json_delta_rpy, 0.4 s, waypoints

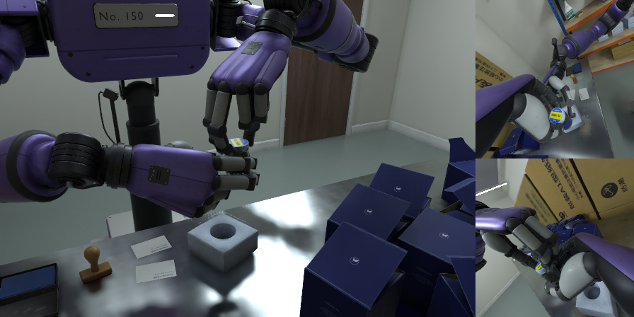R 704 81 961, -43 85 -32, 89 45 -1, 51, tips 25 45 217, 42 122 220, 11 122 220, -17 72 100, -38 72 91. L 699 90 1016, 0 0 -100, -46 89 0, 44, tips 20 -46 217, 43 -114 220, 12 -117 220, -18 -75 98, -39 -73 89. Camera 1380 -228 1305, -83 39 -41, 43 91 0

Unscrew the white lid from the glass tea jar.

{"right": {"position": {"x": -2.9, "y": -2.1, "z": 0.7}, "rotation": {"roll": 0.3, "pitch": 0.1, "yaw": -14.6}, "grip": 0.22, "thumb": {"thumb_x": 3.2, "thumb_y": 25.1, "thumb_z": -6.2}, "index": {"index_x": -2.2, "index_y": -14.9, "index_z": -3.3}, "middle": {"middle_x": -0.8, "middle_y": -15.0, "middle_z": -5.1}, "ring": {"ring_x": -1.0, "ring_y": 2.0, "ring_z": -2.0}, "little": {"little_x": 0.3, "little_y": 0.5, "little_z": -1.4}}, "left": {"position": {"x": -1.3, "y": -0.9, "z": 2.2}, "rotation": {"roll": -0.4, "pitch": -0.5, "yaw": 28.0}, "grip": 0.17, "thumb": {"thumb_x": 12.0, "thumb_y": -26.6, "thumb_z": -6.3}, "index": {"index_x": -3.1, "index_y": 14.6, "index_z": -4.0}, "middle": {"middle_x": -0.9, "middle_y": 13.8, "middle_z": -4.8}, "ring": {"ring_x": 0.4, "ring_y": 0.1, "ring_z": -0.3}, "little": {"little_x": 1.6, "little_y": 1.0, "little_z": 0.5}}}
